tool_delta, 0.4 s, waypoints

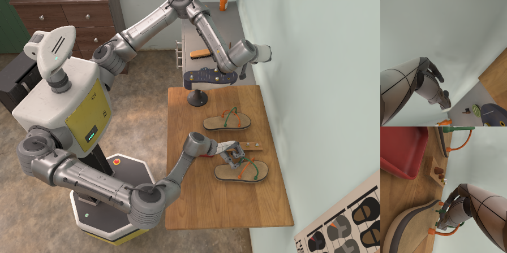R 209 1013 529, 62 56 -55, 68 -4 73, 0, tips 18 40 121, 20 63 123, 7 49 68, -11 47 60. L 279 775 913, -6 72 69, -99 4 -13, 13, tips 16 -30 122, 18 -72 124, 7 -47 80, -11 -43 71. Base. Camera 1063, 0 81 58, 100 0 0

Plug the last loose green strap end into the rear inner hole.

R504499495500506501500t503524489i504476485m500500500r500500500 L500500500500500500499t500500500i500500500m500500500r500500499 B500500500
